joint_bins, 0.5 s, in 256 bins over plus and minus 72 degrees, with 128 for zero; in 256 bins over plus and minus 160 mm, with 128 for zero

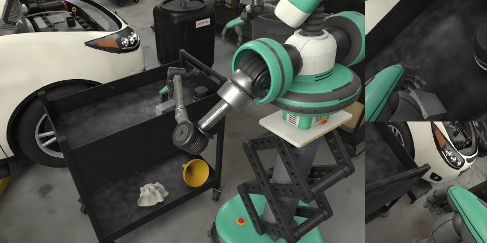R joints 77 46 -62 107 62 -76 32, 540 -108 1017, -1 0 -100, 91 42 0, 60, tips 15 9 124, 21 84 126, 4 85 125, -12 85 122, -27 87 110. L joints 14 45 -13 114 37 -80 24, 465 278 829, -17 0 -99, -98 4 17, 74, tips 15 0 124, 21 -89 125, 4 -90 125, -13 -90 122, -27 -96 106. Torso joints 260. Camera -521 812 1630, 67 -39 -63, -53 -85 -3

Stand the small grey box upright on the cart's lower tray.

128 128 128 128 128 128 128 160 128 128 128 128 128 128 128 128 128 128 128 128 128 128 128 128 128 128 128 128 128 128 189 128 125 128 128 128 128 128 128 128 128 128 128 128 132 130 128
